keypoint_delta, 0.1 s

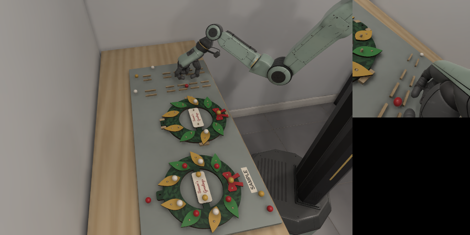R 35 725 970, -3 100 0, -98 -3 -18, 14, tips 22 33 129, 24 80 130, 8 53 89, -13 48 80. Base. Camera 1636, -2 72 69, 100 3 0

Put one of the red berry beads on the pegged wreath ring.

R494513486505500502496500500t500500500i500500500m500500500r500500500
